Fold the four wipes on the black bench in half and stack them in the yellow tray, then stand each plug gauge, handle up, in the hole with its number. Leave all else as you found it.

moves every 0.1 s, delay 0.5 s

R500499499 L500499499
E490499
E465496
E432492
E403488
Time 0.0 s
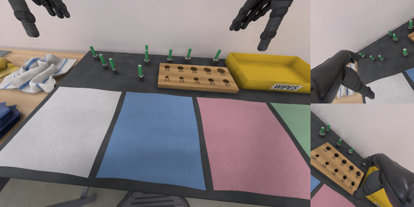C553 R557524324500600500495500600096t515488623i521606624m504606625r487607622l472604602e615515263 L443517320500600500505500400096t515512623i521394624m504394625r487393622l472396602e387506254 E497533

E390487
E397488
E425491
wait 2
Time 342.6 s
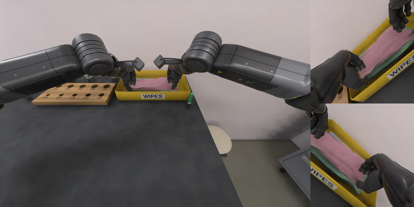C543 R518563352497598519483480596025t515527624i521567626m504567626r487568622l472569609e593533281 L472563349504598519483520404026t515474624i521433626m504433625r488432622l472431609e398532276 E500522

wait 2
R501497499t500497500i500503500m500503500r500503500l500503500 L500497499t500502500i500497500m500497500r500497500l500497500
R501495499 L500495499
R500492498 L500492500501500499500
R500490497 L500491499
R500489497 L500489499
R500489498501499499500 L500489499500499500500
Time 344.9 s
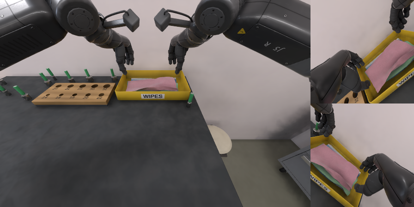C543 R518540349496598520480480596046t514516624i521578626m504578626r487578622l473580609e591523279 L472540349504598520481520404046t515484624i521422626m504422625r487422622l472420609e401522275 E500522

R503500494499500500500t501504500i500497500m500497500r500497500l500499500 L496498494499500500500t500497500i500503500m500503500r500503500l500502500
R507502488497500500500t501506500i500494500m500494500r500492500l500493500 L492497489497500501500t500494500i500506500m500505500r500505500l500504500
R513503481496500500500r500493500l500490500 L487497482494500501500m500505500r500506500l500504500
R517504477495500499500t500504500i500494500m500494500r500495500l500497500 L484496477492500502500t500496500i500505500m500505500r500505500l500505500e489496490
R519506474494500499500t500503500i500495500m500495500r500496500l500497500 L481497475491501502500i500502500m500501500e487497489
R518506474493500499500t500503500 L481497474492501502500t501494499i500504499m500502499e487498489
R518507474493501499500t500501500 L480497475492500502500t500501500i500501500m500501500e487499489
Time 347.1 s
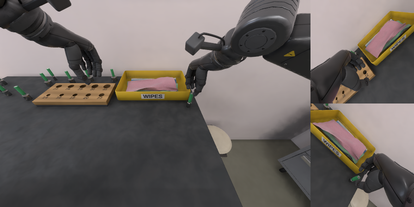C543 R533554328500600500480500598026t515526625i521568625m504567625r487568622l473570610e606528270 L450537323500600500480500402031t515476624i521430625m504430626r487430622l472427609e384523261 E500522

L498499496e499498497
hold
R501498499
hold
hold
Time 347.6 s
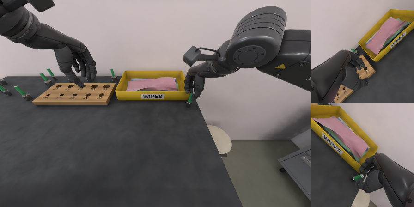C543 R533559328500600500481500598026t515526625i521568625m504567625r487568622l473570610e607531270 L447538319500600500480500402031t515476624i521430625m504430626r487430622l472427609e381524258 E500522

hold
hold
R500500500 L500499500
hold
hold
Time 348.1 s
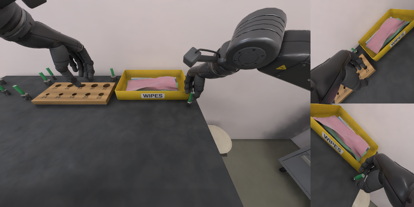C543 R533559327500600500480499598026t515526625i521568625m504567625r487568622l473570610e608530269 L446537318500600500480500402031t515476624i521430625m504430626r487430622l472427609e381523256 E500522

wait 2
Rt500506499i500496500m500495500r500495500l500495500
hold
Rt500505500i500496500m500495500r500495500l500495500
Rt500503500i500496500m500495500r500495500l500494500
Rt500503500i500496500m500495500r500495500l500494500
Rt500504500i500496500m500495500r500495500l500494500
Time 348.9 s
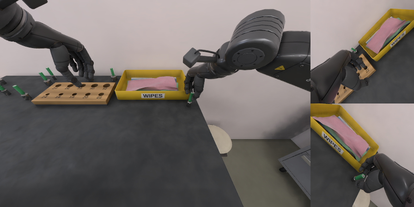C543 R533559328500600500480500598024t515528625i521567625m504566625r487567622l473569610e608530270 L446537319500600500480500402031t515476624i521430625m504430626r487430622l472427609e381523256 E500522

Rt500504500i500496500m500495500r500495500l500494500
Rt500502500i500496500m500495500r500495500l500494500
Rt500499500i500495500m500500499r500495500l500495499
Ri500495500m500501499r500496500
Ri500495500l500499500
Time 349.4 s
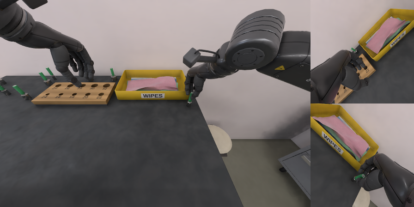C543 R533559328500600500480500598010t515534624i521560625m504558625r487558622l472560610e608530270 L446537319500600500480500402031t515476624i521430625m504430626r487430622l472427609e381523256 E500522

Rt500506499i499499500m500498500r500498500l500499500
Rt501511497i499499498m500496499
Rt501509497m500497499
Rt500508497i500497498m500496498
Rt499506498
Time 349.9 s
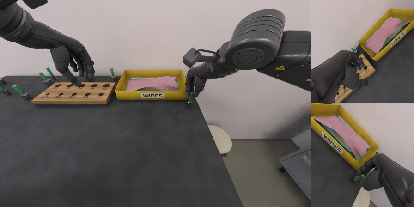C543 R533559328500600500480499598007t515533625i521554626m504557625r487552622l472553609e608530270 L446537319500600500480500402031t515476624i521430625m504430626r487430622l472427609e381523256 E500522

hold
hold
R501495499 L496499498
R501491499 L491499498
R500488499 L487499498
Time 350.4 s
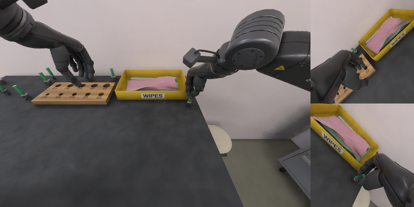C543 R533559328500600500480500598004t516537624i521555625m503557625r487550622l472552609e608530270 L446537319500600500480500402031t515476624i521430625m504430626r487430622l472427609e381523256 E500522

R499488498 L486499498
R499485497501500499500 L481499499
R499481495502500498500 L475499499
R498478494502500497500 L472499499
R498479493502500497500 L471499498
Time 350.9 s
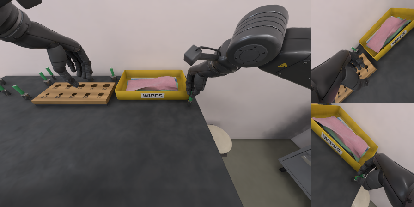C543 R533557328500600500480499598003t516537624i521554625m503557625r487550622l472552609e607529270 L443537318500600500480500402031t515476624i521430625m504430626r487430622l472427609e379524255 E500522

R498479493503499497500 L471499499
R499480493503499497500t498506498m501495498 L472498499
R499482494 L477498499
R500487496501500498500 L483498499
R500492498 L491499499
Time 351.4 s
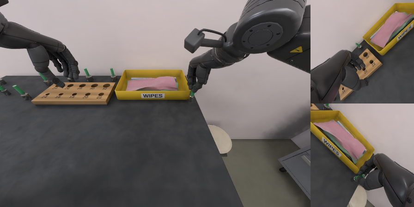C543 R532549326503600503480498598003t516537624i521554625m503557625r487550622l472552609e605525270 L432537318500600500480500402031t515476624i521430625m504430626r487430622l472427609e375528250 E500522

hold
hold
hold
hold
hold
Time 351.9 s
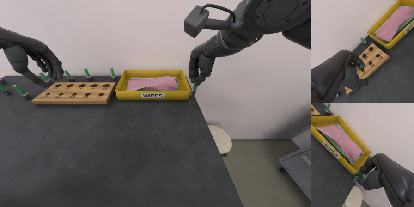C543 R532542324507600506479496598004t516537624i521554624m504557625r487550622l472552609e604521269 L422537318500600500480500402031t515476624i521430625m504430626r487430622l472427609e372531245 E500522

L501498499
Ri500498500m501494498
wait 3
B500502500
B500509500
B500520500
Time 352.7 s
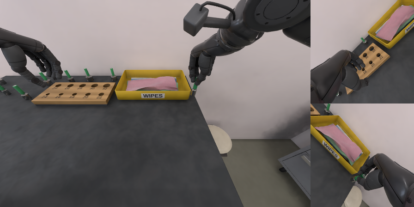C543 R532542324507600506479496598004t516537624i521554625m504557626r487550622l472552609e603521269 L422537318500600500480500402031t515476624i521430625m504430626r487430622l472427609e372531245 E500522

B500531500
L496500499 B499540500
B499549500
L499499499500500500500 B499557500
B499563500
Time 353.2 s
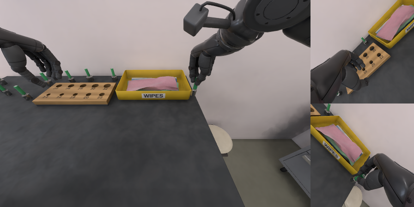C543 R532542324506600506479496598004t515537624i521554625m504557626r487550622l472552609e603521269 L422537318500600500480500402031t515476624i521430625m504430626r487430622l472427609e371531245 E500522

B499566501
B499570501
B499570501
B499569500
B500567500
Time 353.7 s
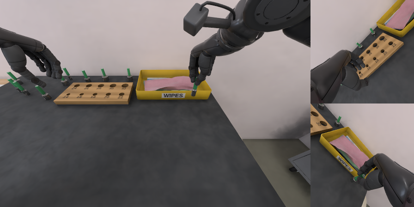C543 R532542324506600506479496598004t515537624i521554625m504557626r487550622l472552609e606521269 L422537318500600500480500402031t515476624i521430625m504430626r487430622l472427609e374531245 E500522

B500563500
Rt499506499i500499500m500494497 B499556500
B499549500
B499541500
B500531501
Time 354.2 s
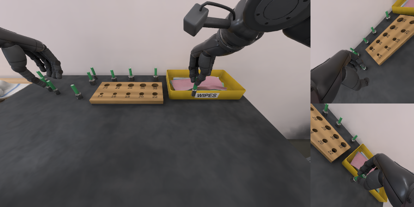C543 R532542324507600506479496598004t515537624i521554625m504557626r487550622l472552609e607521269 L422537318500600500480500402031t515476624i521430625m504430626r487430622l472427609e375530246 E500522

B500521500
B500510500
hold
hold
hold
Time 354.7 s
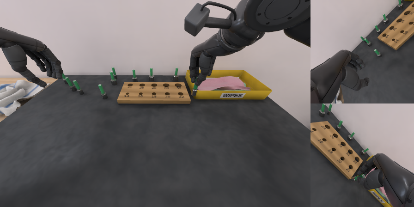C543 R532542324507600506479496598004t516536625i521554625m504557626r487550622l472552609e606521269 L422537318500600500480500402031t515476624i521430625m504430626r487430622l472427609e374530246 E500522

hold
hold
hold
hold
R495499501
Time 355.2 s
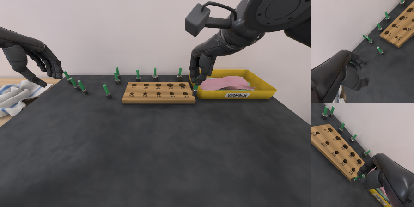C543 R532542324506600506479496598004t516536625i521554625m504557626r487550622l472552609e603521269 L422537318500600500480500402031t515476624i521430625m504430626r487430622l472427609e371530246 E500522

R487500504
R476501507500499500500
R470501510
R466500511
R465500511501499500500
R466500511
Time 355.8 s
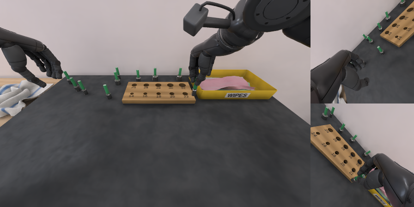C543 R531542324507600506480496598004t516536625i521554625m504557626r487550622l472552609e603521270 L422537318500600500480500402031t515476624i521430625m504430626r487430622l472427609e372530246 E500522

R466501511501498501500
R467501511
R467501511
R466501511500499500500
R468501510
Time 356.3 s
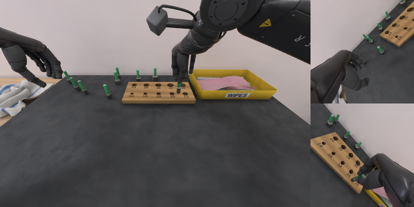C543 R517543329507600506478496598004t516536625i521554625m504557626r487550622l472552609e591518277 L422537318500600500480500402031t515476624i521430625m504430626r487430622l472427609e372530245 E500522

R475504507501499500500
R484507504
R490509503
R491509503
R490509503
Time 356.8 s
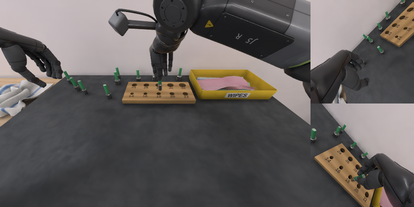C543 R500544335506600506476496597004t516536625i521554625m504557626r487550622l472552609e576517282 L422537318500600500480500402031t515476624i521430625m504430626r487430622l472427609e372530245 E500522

R490509502
R492507502500500501500
R494505501
hold
R500500499
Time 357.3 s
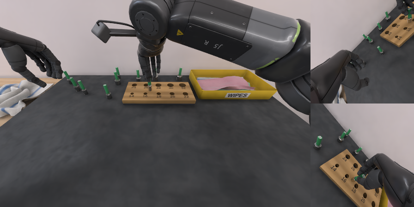C543 R491547338506600507476495597004t516536625i521554625m504557626r487550622l472552609e567518285 L422537318500600500480500402031t515476624i521430625m504430626r487430622l472427609e372530245 E500522

hold
hold
hold
R501499500499500501500
R501500500499500502500
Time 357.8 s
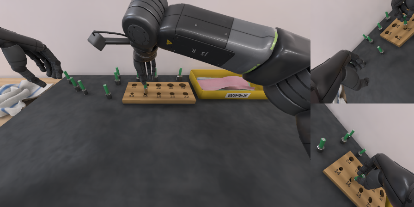C543 R487551340506600507475495597004t516536625i521554625m504557626r487550622l472552609e564520286 L422537318500600500480500402031t515476624i521430625m504430626r487430622l472427609e372530245 E500522

R501500500498500503500
R502500500498500503500
hold
hold
hold
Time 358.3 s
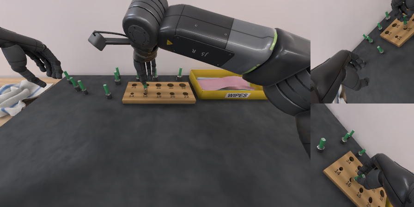C543 R487551340505600506476495597004t516536625i521554625m504557626r487550622l472552609e565520286 L422537318500600500480500402031t515476624i521430625m504430626r487430622l472427609e372530245 E500522

R500499499
R500499499499499500500
R501500499
R501500499
hold
R501500499
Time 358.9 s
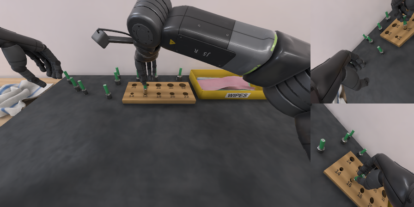C543 R488552340502600504476497597004t516536625i521554625m504557626r487550622l472552609e565522286 L422537318500600500480500402031t515476624i521430625m504430626r487430622l472427609e372530245 E500522

R501501499
hold
R501501499
hold
R501501499
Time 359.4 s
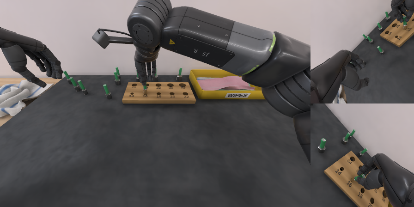C543 R487552340502600503475498597004t516536625i521554625m504557626r487550622l472552609e565522286 L422537318500600500480500402031t515476624i521430625m504430626r487430622l472427609e372530245 E500522

hold
hold
Rt500506498
hold
hold
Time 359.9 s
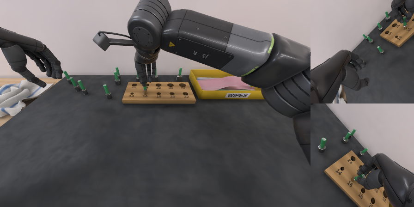C543 R487553340502600503475498597004t516536625i521554625m504557626r487550622l472552609e565522287 L422537318500600500480500402031t515476624i521430625m504430626r487430622l472427609e372530245 E500522

R501500499500501501500
R502501499
R502503499
R501503499
R501504498
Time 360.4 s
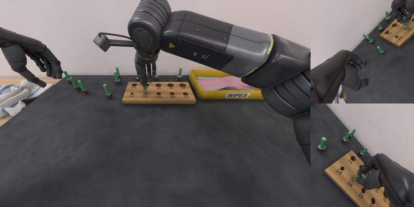C543 R487554340502600503475498597004t516537624i521554625m504557626r487550622l472552609e566523287 L422537318500600500480500402031t515476624i521430625m504430626r487430622l472427609e372530245 E500522

R501504498
R501504499
R501504499
R501503499
R501503499
